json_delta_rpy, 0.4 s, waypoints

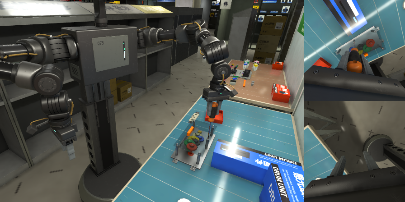R 391 -390 181, 0 0 -100, -100 0 0, 55. L 650 194 229, 1 0 -100, -49 -87 0, 33. Base. Camera 977 -538 661, -63 63 -45, 70 71 2

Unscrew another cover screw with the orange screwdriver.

{"right": {"position": {"x": 0.5, "y": -0.2, "z": -0.3}}, "left": {"position": {"x": 0.8, "y": -0.5, "z": -2.1}, "rotation": {"roll": -0.3, "pitch": 0.2, "yaw": 36.1}, "grip": 0.01}, "base": {"forward": -0.1, "left": 0.0, "turn_left": 0.0}}
